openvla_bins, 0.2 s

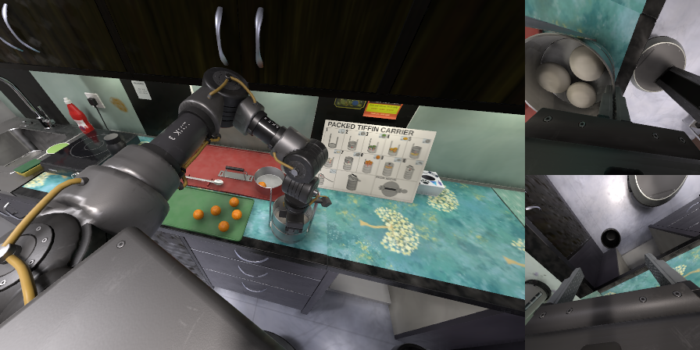R 605 313 152, 0 72 69, -84 -38 39, 110. L 94 175 623, 0 72 69, -14 69 -71, 3. Base. Head 33 44. Camera 658, 0 -72 -69

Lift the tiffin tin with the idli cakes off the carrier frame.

128 128 128 128 128 128 255 127 125 124 128 128 128 0 128 128 128 128 128
